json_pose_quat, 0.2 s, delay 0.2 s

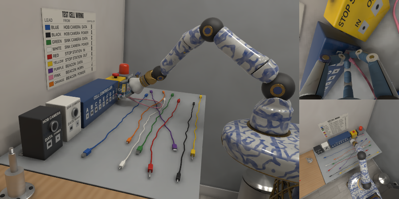R 760 -167 51, 83 -3 -55, -55 -1 -83, 6, tips 0 -7 140, 12 2 143, -14 2 144. Base. Camera 317 962 433, 23 -92 -32, -96 -26 7
{"arm": {"position": [0.760, -0.167, 0.051], "rotation": [0.324, -0.622, 0.624, -0.344], "gripper": 0.006, "thumb": [0.000, -0.007, 0.140], "index": [0.012, 0.002, 0.143], "middle": [-0.014, 0.002, 0.144]}, "base": [0.000, 0.000, 0.000]}

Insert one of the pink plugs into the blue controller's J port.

{"arm": {"position": [0.756, -0.165, 0.050], "rotation": [0.307, -0.645, 0.632, -0.301], "gripper": 0.000, "thumb": [0.000, -0.005, 0.140], "index": [0.009, 0.003, 0.142], "middle": [-0.013, 0.002, 0.143]}}
